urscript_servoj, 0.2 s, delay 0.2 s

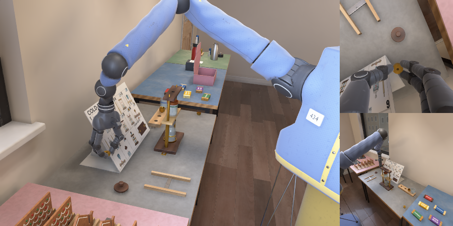R joints -47 137 25 101 -53 23 124, 763 -478 129, 0 0 -100, 97 24 0, 15, tips 0 -18 175, 15 18 177, -15 20 177. Torso joints 555. Base. Camera 1035 493 744, -45 -80 -40, -88 47 6
servoj([-0.8176, 2.3902, 0.4315, 1.7580, -0.9231, 0.4098, 2.1633])
rq_move(230)
set_thumb([0.000, -0.018, 0.175])
set_index([0.015, 0.018, 0.177])
set_middle([-0.015, 0.020, 0.177])
set_torso([0.555])
set_base([0.000, 0.000, 0.0000])

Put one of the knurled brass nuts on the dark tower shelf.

servoj([-0.6776, 2.3506, 0.3604, 1.8656, -0.9476, 0.4201, 1.5009])
rq_move(254)
set_thumb([0.000, -0.008, 0.172])
set_index([0.015, 0.010, 0.174])
set_middle([-0.015, 0.012, 0.175])
set_torso([0.554])
set_base([0.000, 0.000, 0.0003])
